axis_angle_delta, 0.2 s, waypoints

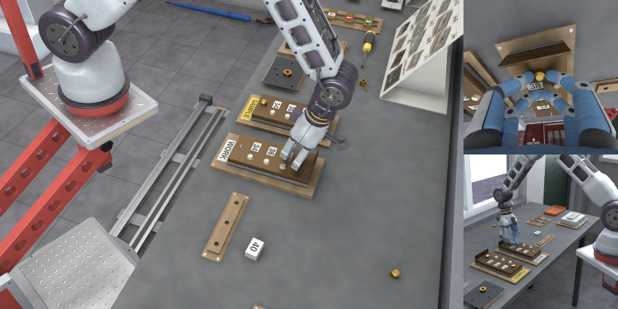R 509 -452 58, -5 25 -97, -97 -22 0, 18, tips 17 -18 146, 18 16 146, -18 7 147, -18 -8 147. Base. Camera -115 -864 830, 49 49 -72, 71 -70 1

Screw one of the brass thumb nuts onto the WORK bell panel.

position: 0.0 0.0 0.0; gripper: 2.8; thumb: 0.0 -0.5 0.0; index: 0.0 0.6 0.0; middle: 0.0 0.8 0.0; ring: 0.0 -0.8 0.0
base: 0.0 0.0 0.0
